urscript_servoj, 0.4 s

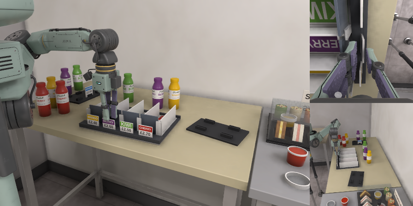R joints -50 107 65 137 -119 -93 -5, 489 -120 922, 1 0 -100, -100 -4 -1, 16. Torso joints 593. Base. Camera -127 -595 1241, 85 41 -34, 44 -90 1
servoj([-0.8650, 1.8658, 1.1413, 2.3969, -2.0782, -1.6317, -0.0824])
rq_move(221)
set_torso([0.593])
set_base([0.000, 0.000, 0.0000])

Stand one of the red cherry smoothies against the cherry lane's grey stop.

servoj([-0.9016, 1.9384, 0.9297, 2.2369, -2.2605, -1.7917, -0.0218])
rq_move(155)
